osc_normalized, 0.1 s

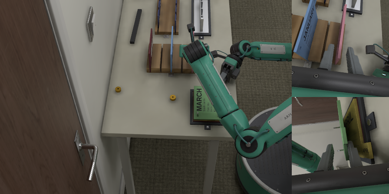R 456 72 51, 50 84 -20, -1 -22 -97, 28. L 550 -56 133, 0 -73 -68, -100 1 0, 26. Base. Camera 605 1166 1345, 8 -62 -78, -100 -6 -5

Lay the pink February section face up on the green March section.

[0.000, 0.000, 0.000, -0.001, 0.006, 0.000, 0.27, 0.005, -0.070, -0.059, 0.000, 0.000, 0.000, 0.52, 0.000, 0.000, 0.000]
